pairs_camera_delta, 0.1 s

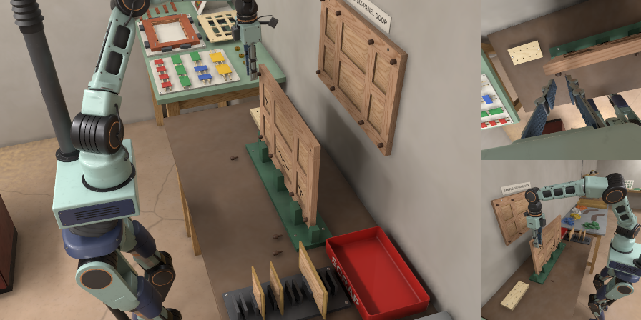R 37 -294 1706, 9 77 63, 27 59 -76, 26. Base. Camera 1953, -5 -79 -62

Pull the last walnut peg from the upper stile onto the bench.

position x=+2 y=+0 z=+1 rotation rx=+0.1 ry=+0.0 rz=-0.1 | base forward=+0 left=+0 turn_left=+0.0
